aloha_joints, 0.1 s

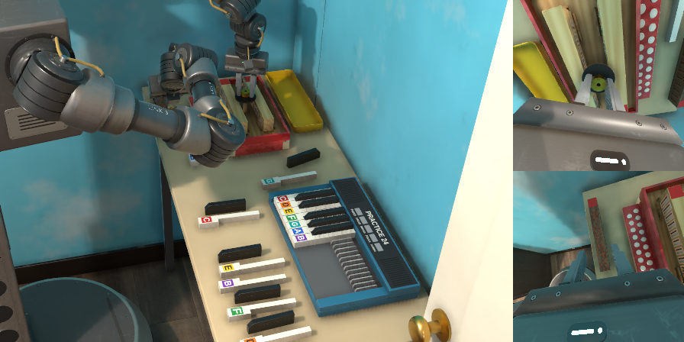R joints 57 4 -73 102 -63 -32 -99, 416 151 130, 9 64 -76, 99 -14 0, 46. L joints 96 2 -133 61 -54 25 -150, 636 136 104, 0 0 -100, -83 56 0, 25. Torso joints 754. Base. Camera -71 -1461 1223, 33 71 -62, 92 -40 4
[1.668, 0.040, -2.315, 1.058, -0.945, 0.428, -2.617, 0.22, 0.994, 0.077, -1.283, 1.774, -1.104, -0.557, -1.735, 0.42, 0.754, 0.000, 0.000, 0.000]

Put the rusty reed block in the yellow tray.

[1.670, 0.039, -2.314, 1.058, -0.946, 0.431, -2.616, 0.32, 0.994, 0.077, -1.283, 1.773, -1.103, -0.557, -1.736, 0.42, 0.754, 0.000, 0.000, 0.000]
